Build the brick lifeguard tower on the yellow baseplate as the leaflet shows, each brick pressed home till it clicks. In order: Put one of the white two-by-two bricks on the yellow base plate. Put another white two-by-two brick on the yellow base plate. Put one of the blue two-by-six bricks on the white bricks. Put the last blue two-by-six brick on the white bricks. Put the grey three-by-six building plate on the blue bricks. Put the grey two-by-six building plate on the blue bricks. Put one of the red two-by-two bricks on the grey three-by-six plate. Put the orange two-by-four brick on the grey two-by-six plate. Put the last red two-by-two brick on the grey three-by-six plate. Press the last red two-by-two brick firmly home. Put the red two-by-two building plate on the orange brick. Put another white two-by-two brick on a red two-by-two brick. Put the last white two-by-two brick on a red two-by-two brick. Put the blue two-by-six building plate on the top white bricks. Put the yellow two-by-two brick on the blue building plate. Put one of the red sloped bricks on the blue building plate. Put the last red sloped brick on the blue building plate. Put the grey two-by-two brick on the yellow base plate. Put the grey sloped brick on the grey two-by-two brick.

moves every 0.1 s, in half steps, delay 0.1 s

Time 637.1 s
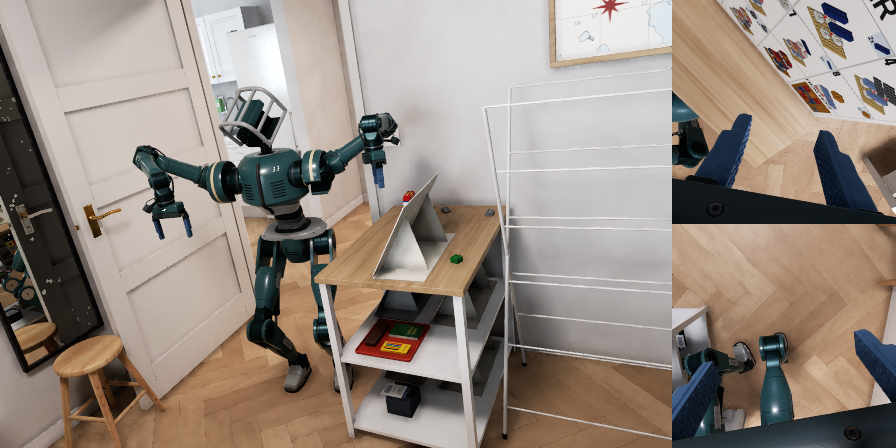C519 R322636678500600500404500528110e290568745 L514617672499600500514500401052e533577743

B499501491
B496501498
B486502501
B473505500
B462508499
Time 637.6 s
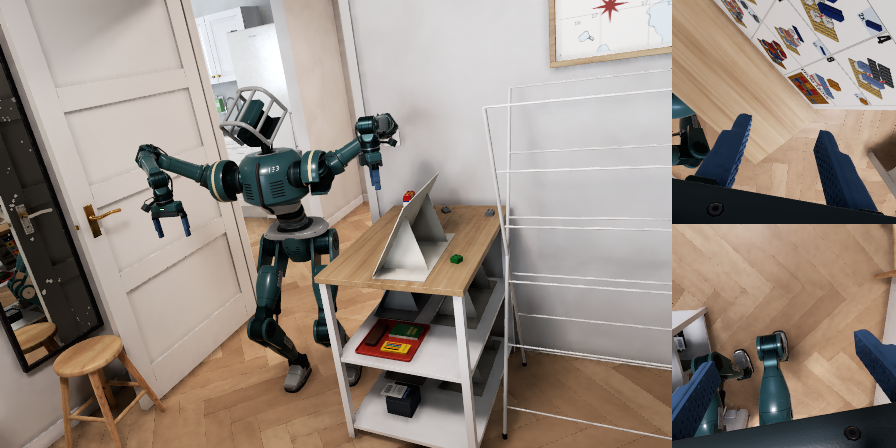C519 R320637683500600501405500531110e291568752 L512617670499600500511500401052e533577741

L503500503499500501500 B453510500
B445511500
L500498503 B440512500
B438513499
B440513499
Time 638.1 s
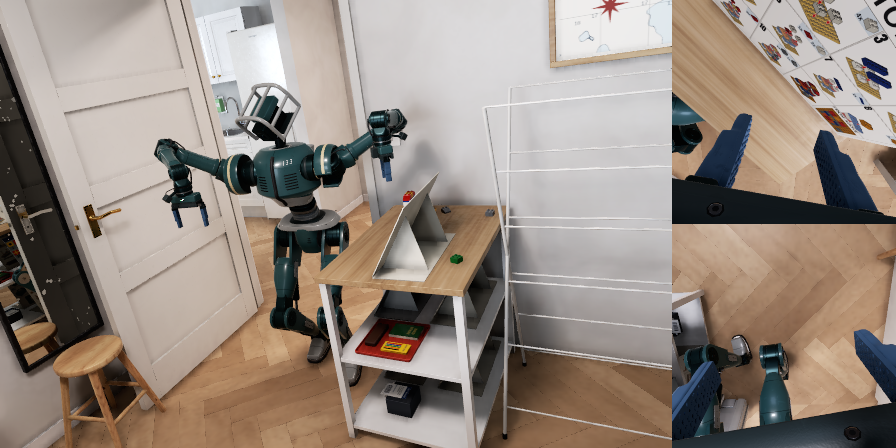C519 R334637707500600501405500532110e304568775 L526617694499600499511500401052e547577765

B444512500
B450510500
B459508500
B470506500
B481504500
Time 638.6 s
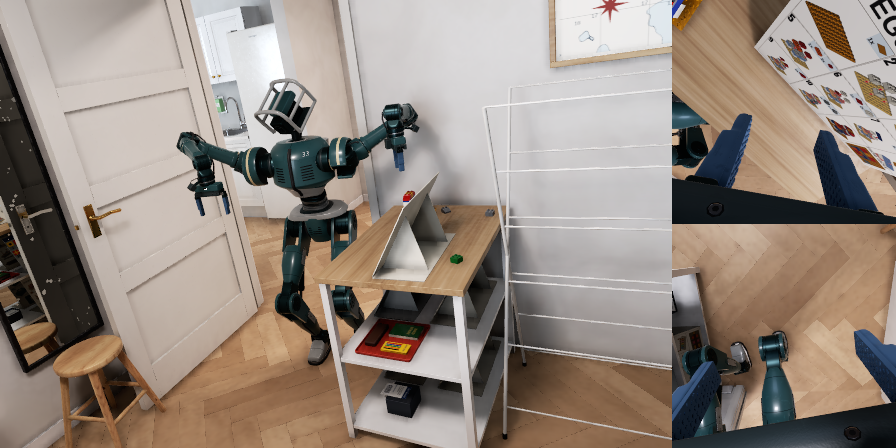C519 R349636734500600500405500532110e319568802 L540616721499600499510499401052e562577791

hold
hold
hold
hold
L501500501
